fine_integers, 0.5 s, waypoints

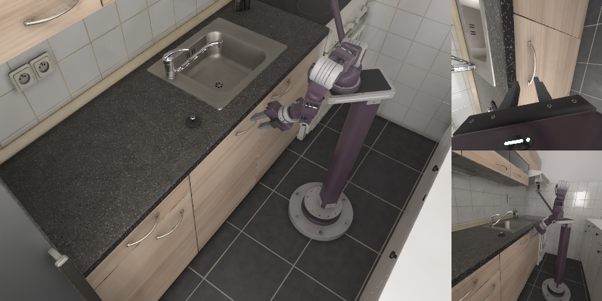R 428 27 131, 53 -48 -69, -64 31 -71, 36. Camera 700 1021 1206, -9 -63 -77, -99 14 0
42760,2728,13059,-13238,23357,-10860,3643

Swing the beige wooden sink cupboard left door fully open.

40761,766,9458,-10094,24447,-10626,3643
